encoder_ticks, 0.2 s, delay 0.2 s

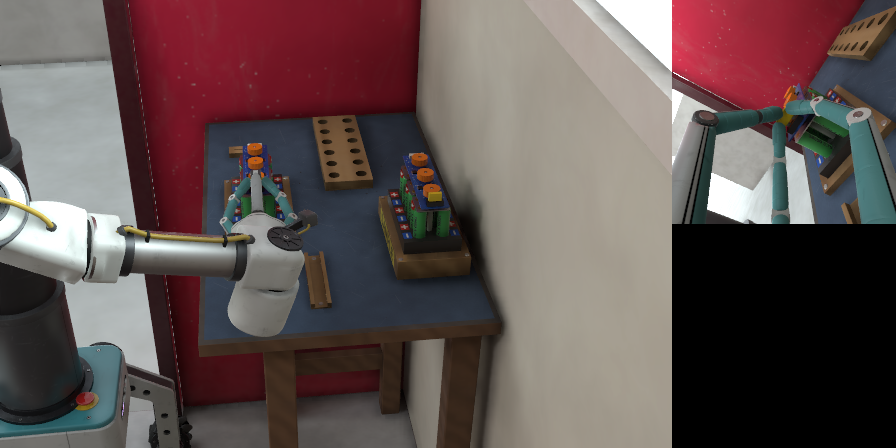R joints 15 44 -34 77 144 -75 70, 432 -108 99, 3 100 3, 1 2 -100, 9, tips 0 -8 199, 12 2 199, -13 1 199. Torso joints 455. Camera 410 -1320 804, 10 83 -55, 99 -12 -1
2218,2546,1663,2923,3681,1191,2846,9,0,-8,199,12,2,199,-13,1,199,455

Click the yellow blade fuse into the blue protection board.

2218,2541,1658,2909,3670,1189,2842,43,0,22,185,-27,-15,178,26,-15,178,455
